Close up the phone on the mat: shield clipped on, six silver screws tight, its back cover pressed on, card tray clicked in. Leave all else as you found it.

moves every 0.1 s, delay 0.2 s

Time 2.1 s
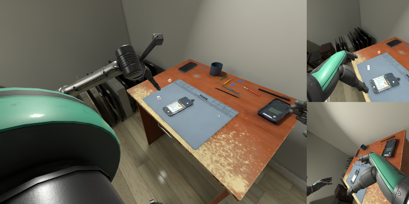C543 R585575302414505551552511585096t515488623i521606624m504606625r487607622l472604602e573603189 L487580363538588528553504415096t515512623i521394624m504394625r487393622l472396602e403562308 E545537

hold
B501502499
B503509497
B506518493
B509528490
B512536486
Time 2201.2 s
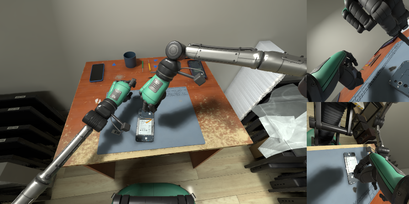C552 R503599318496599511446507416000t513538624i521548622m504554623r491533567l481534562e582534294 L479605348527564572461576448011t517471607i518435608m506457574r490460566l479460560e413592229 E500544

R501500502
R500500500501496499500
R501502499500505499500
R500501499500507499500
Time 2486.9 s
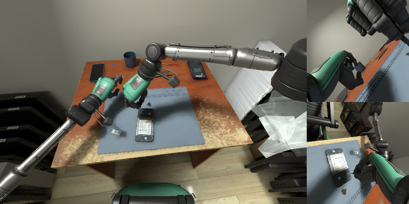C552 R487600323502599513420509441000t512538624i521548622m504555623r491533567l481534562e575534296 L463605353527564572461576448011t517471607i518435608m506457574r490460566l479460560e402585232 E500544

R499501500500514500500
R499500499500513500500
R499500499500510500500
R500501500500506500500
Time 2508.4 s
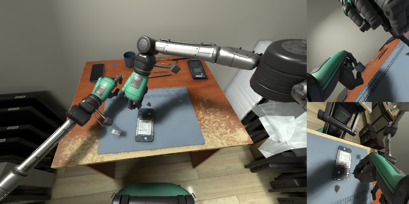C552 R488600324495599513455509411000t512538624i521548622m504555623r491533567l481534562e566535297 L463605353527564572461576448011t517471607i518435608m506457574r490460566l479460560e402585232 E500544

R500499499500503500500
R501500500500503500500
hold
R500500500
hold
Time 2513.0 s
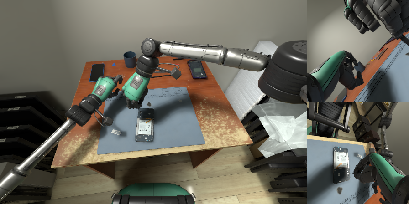C552 R488600324498599513439509421000t512538624i521548622m504555623r491533567l481534562e570536297 L463605353527564572461576448011t517471607i518435608m506457574r490460566l479460560e402585232 E500544

R500500500
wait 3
R500498499
R500498499500501500500
R500499500500502500500
R500500500500503500500
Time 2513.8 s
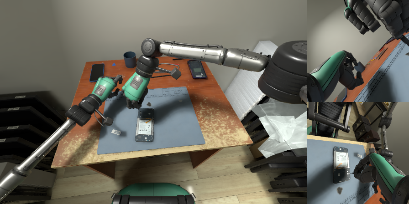C552 R488600324498599513439509421000t512538624i521548622m504555623r491533567l481534562e570536297 L463605353527564572461576448011t517471607i518435608m506457574r490460566l479460560e402585232 E500544

R500500500500504500500
hold
hold
hold
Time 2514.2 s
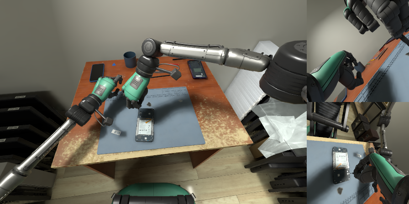C552 R488600324498599513435509424000t512538624i521548622m504555623r491533567l481534562e571536296 L463605353527564572461576448011t517471607i518435608m506457574r490460566l479460560e402585232 E500544

R500500499500502500500e501496500
R500500499500504500500
hold
hold
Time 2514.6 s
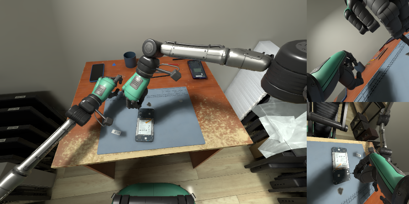C552 R487600323499599513433509426000t512538624i521548622m504555623r491533567l481534562e572535296 L463605353527564572461576448011t517471607i518435608m506457574r490460566l479460560e402585232 E500544

hold
hold
R500500500
R500501500
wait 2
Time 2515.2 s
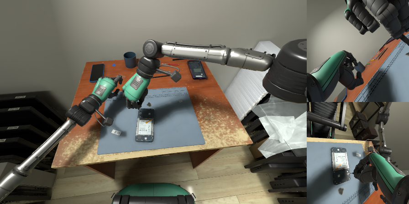C552 R488600324499599513433509427000t512538624i521548622m504555623r491533567l481534562e572535296 L463605353527564572461576448011t517471607i518435608m506457574r490460566l479460560e402585232 E500544

hold
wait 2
R500501500
R501501500
R501501500500501500500
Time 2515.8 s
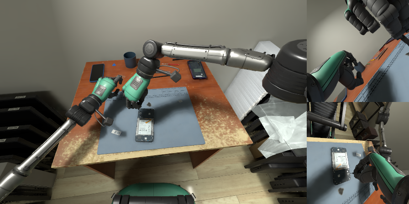C552 R488600324499599513433509427000t512538624i521548622m504555623r491533567l481534562e572535296 L463605353527564572461576448011t517471607i518435608m506457574r490460566l479460560e402585232 E500544

R501501500500504499500
R500501500499506499500
R499501499499509500500
R499501499500512500500
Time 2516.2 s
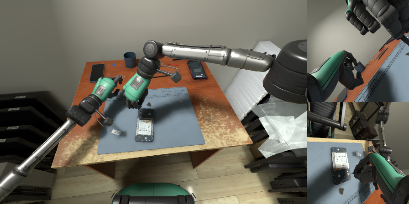C552 R488601324500599514430509429000t512538624i521548622m504555623r491533567l481534562e572535296 L463605353527564572461576448011t517471607i518435608m506457574r490460566l479460560e402585232 E500544

R499501499500513500500
R500501500500513500500
R499501500499513500500
R499501500500513500500e506493499
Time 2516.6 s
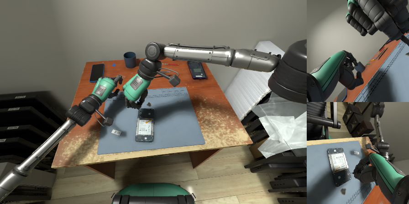C552 R487601323502599513419509442000t512538624i521548622m504555623r491533567l481534562e576534296 L463605353527564572461576448011t517471607i518435608m506457574r490460566l479460560e402585232 E500544

R499501499500512500500
R499500499500509500500
R499501499499505500500
R500501500
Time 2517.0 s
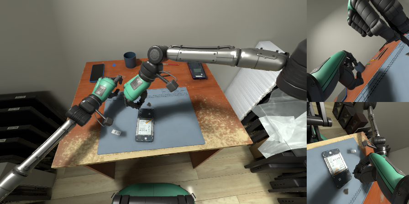C552 R487601323504599512411509455000t512538624i521548622m504555623r491533567l481534562e578532295 L463605353527564572461576448011t517471607i518435608m506457574r490460566l479460560e402585232 E500544

hold
hold
hold
R500501500500503500500
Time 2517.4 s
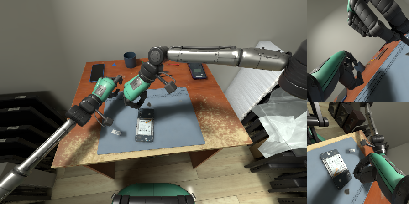C552 R487601323504599512410509457000t512538624i521548622m504555623r491533567l481534562e578532295 L463605353527564572461576448011t517471607i518435608m506457574r490460566l479460560e402585232 E500544

R500501500500506500500
R500501500500510500500
R500501500500511499500
R500500500500512499500
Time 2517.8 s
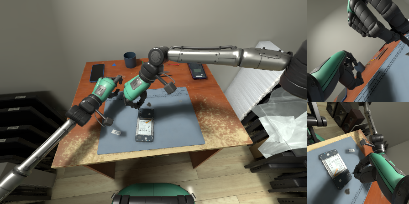C552 R487601323505599512408509462000t512538624i521548622m504555623r491533567l481534562e579532295 L463605353527564572461576448011t517471607i518435608m506457574r490460566l479460560e402585232 E500544

R499500499500512500500
R499501499499511500500
R499500500500509500500
R500500500500505500500
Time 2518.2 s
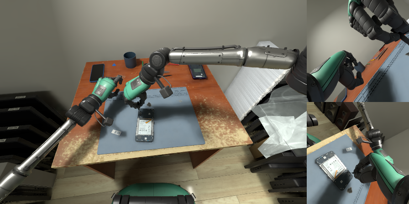C552 R487601323507599510403509478000t512538624i521548622m504555623r491533567l481534562e580529295 L463605354527564572461576448011t517471607i518435608m506457574r490460566l479460560e402585232 E500544

R500500500
hold
hold
hold
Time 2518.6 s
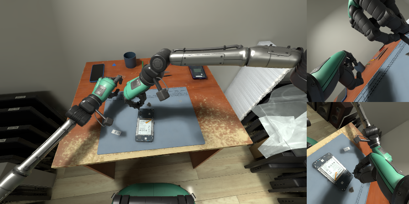C552 R487601323508599510402509484000t512538624i521548622m504555623r491533567l481534562e581529295 L463605354527564572461576448011t517471607i518435608m506457574r490460566l479460560e402585232 E500544

hold
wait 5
R500500500500499500500
R500500500500496500500
R501500500500492500500e498501501
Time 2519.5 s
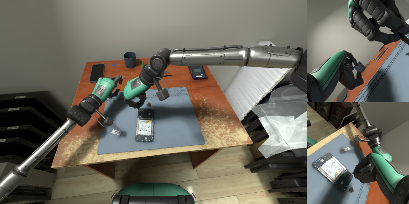C552 R487601323508599510402509483000t512538624i521548622m504555623r491533567l481534562e580529295 L463605353527564572461576448011t517471607i518435608m506457574r490460566l479460560e402585232 E500544

R501500500500489500500
R501500500500489500500
R500499500500492500500
R500498500500494500500
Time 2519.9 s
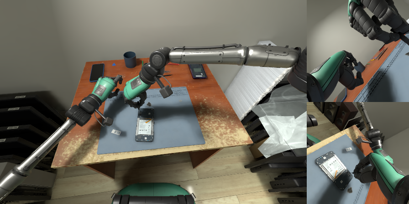C552 R487600323506599511405509471000t512538624i521548622m504555623r491533567l481534562e579530295 L463605353527564572461576448011t517471607i518435608m506457574r490460566l479460560e402585232 E500544

R500497500500488500500
R501497499501478501500
R502498501501465501500e482510504
R503499502501456500500
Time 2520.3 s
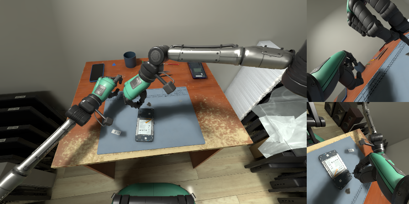C552 R487600323504599512412509454000t512538624i521548622m504555623r491533567l481534562e578532295 L463604353527564572461576448011t517471607i518435608m506457574r490460566l479460560e402585232 E500544

R502500502501451500500
R502501502501451501500e462504506
R501500503500457501500
R501499503500467500500
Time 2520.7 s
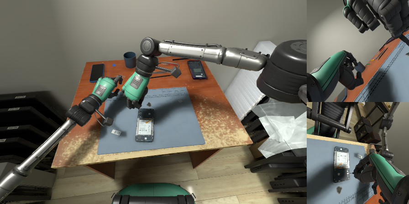C552 R488600324495599513456509411000t512538624i521548622m504555623r491533567l481534562e566536297 L463605353527564572461576448011t517471607i518435608m506457574r490460566l479460560e402585232 E500544

R501500501501482499500
R501500500501496499500
R501501499500504500500
R500501499500507500500
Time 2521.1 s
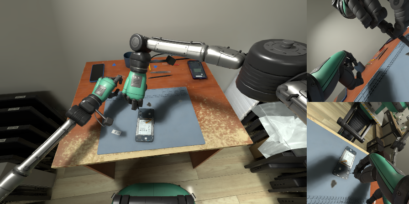C552 R488600325491599511484509402000t512538624i521548622m504555623r491533567l481534562e558536298 L463605353527564572461576448011t517471607i518435608m506457574r490460566l479460560e402585232 E500544

hold
hold
R500499499500501500500
hold
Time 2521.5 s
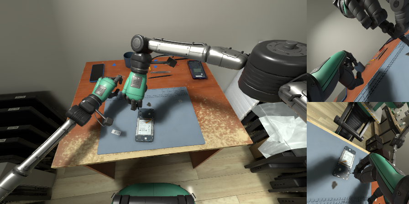C552 R488600325492599511478509403000t512538624i521548622m504555623r491533567l481534562e559536298 L463605353527564572461576448011t517471607i518435608m506457574r490460566l479460560e402585232 E500544

hold
hold
R501499500501500500500 L500500495
R501498498501499500500 L500500490
R500497495501497501500 L501500487
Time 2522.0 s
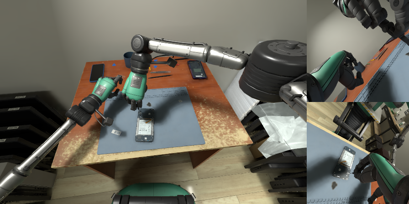C552 R488600325492599511478509403000t512538624i521548622m504555623r491533567l481534562e560536298 L463605353527564572461576448011t517471607i518435608m506457574r490460566l479460560e402585232 E500544

R500498491501495501500 L501500488
R500499489501494500500
R500500490500495500500 L500501497
R499500494e500497501
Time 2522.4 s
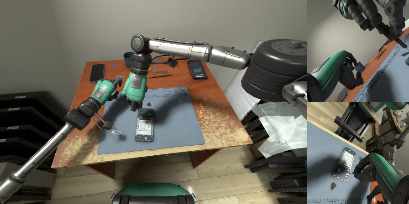C552 R488599322490599513482511402000t512538624i521548622m504555623r491533567l481534562e562536298 L463605349527564572461576448011t517471607i518435608m506457574r490460566l479460560e402586228 E500544

R499501497499502500500
R500501499500504499500
R500501499500505500500
R500500499500504500500 L500499500
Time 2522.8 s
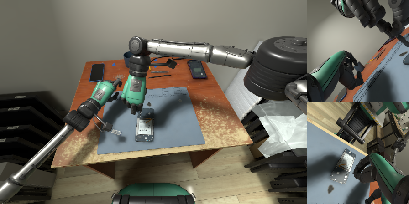C552 R488599320491599512483510402000t512538624i521548622m504555623r491533567l481534562e562535298 L463605348527564572461576447011t517471607i518435608m506457574r490460566l479460560e402586227 E500544

R500500499500504500500
hold
R500500500
hold
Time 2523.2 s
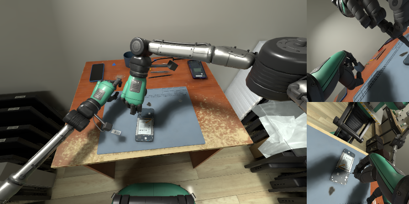C552 R488599320492599513478511403000t512538624i521548622m504555623r491533567l481534562e563535298 L463605348527564572461576448011t517471607i518435608m506457574r490460566l479460560e402585227 E500544

hold
R500500499500502500500
R500500499500503500500
R500500499500503500500
hold
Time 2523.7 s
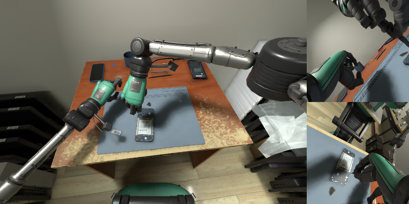C552 R488600319492599513476511404000t512538624i521548622m504555623r491533567l481534562e564535298 L463605348527564572461576448011t517471607i518435608m506457574r490460566l479460560e402585227 E500544

R500500500
hold
hold
R500500500500502500500
R500500500500503500500
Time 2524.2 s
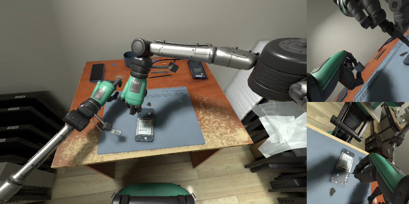C552 R488600319492599513474511404000t512538624i521548622m504555623r491533567l481534562e564535298 L463605348527564572461576448011t517471607i518435608m506457574r490460566l479460560e402585227 E500544

R500500499500503500500
hold
hold
hold
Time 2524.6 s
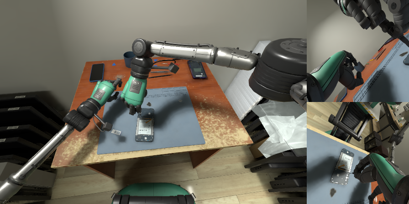C552 R488600319493599513471511405000t512538624i521548622m504555623r491533567l481534562e565535297 L463605348527564572461576448011t517471607i518435608m506457574r490460566l479460560e402585227 E500544

hold
R500500500
hold
R500501500
hold
R500500500
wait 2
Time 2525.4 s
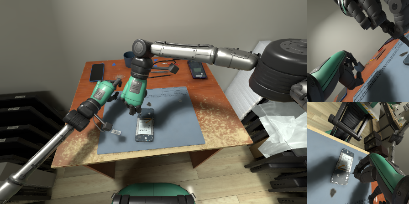C552 R488600319493599513471511405000t512538624i521548622m504555623r491533567l481534562e565535298 L463605348527564572461576448011t517471607i518435608m506457574r490460566l479460560e402585227 E500544

hold
R501501500
hold
R501501500
R501501500500504500500
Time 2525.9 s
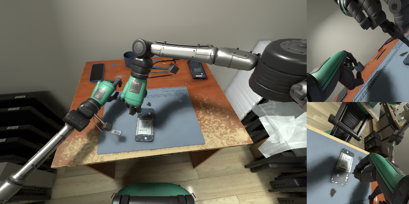C552 R488600319493599513471511405000t512538624i521548622m504555623r491533567l481534562e565535297 L463605348527564572461576448011t517471607i518435608m506457574r490460566l479460560e402585227 E500544

R500501500500508500500
R500501500500512500500
R499501499499514500500
R500501499499515500500e511497498
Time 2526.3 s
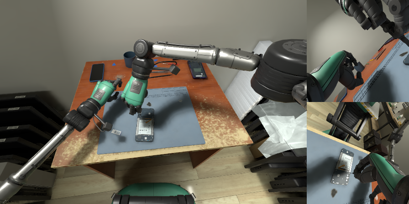C552 R488600319493599514465511407000t512538624i521548622m504555623r491533567l481534562e567536297 L463605348527564572461576448011t517471607i518435608m506457574r490460566l479460560e402585227 E500544

R499501499499515500500
R500500499500514499500
R499501499500511500500
R500501500500506500500
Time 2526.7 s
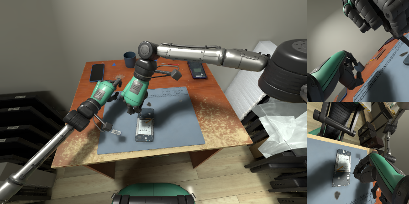C552 R488601319496599514447510416000t512538624i521548622m504555623r491533567l481534562e571535297 L463605348527564572461576448011t517471607i518435608m506457574r490460566l479460560e402585227 E500544

hold
hold
hold
R500500499500504500500
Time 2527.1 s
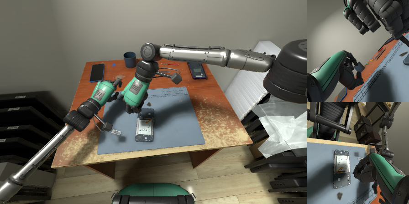C552 R488601319498599515441510420000t512538624i521548622m504555623r491533567l481534562e572535296 L463605348527564572461576448011t517471607i518435608m506457574r490460566l479460560e402586227 E500544

R500500499500508500500
R499501499500512500500
R499501499499514500500
R499500499499513500500
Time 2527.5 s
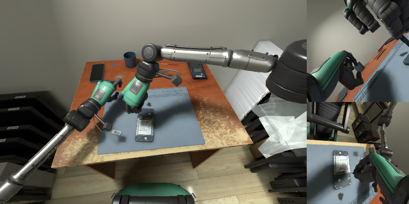C552 R488601319499599515433510426000t512538624i521548622m504555623r491533567l481534562e574535296 L463605348527564572461576448011t517471607i518435608m506457574r490460566l479460560e402586227 E500544

R499500499500511500500e506495499
hold
hold
hold
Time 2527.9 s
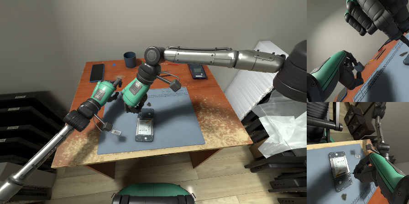C552 R487600318501599514423510437000t512538624i521548622m504555623r491533567l481534562e577533295 L463605348527564572461576448011t517471607i518435608m506457574r490460566l479460560e402586227 E500544

hold
R501501500500496500500
R501501500500492500500
R501500501500489500500
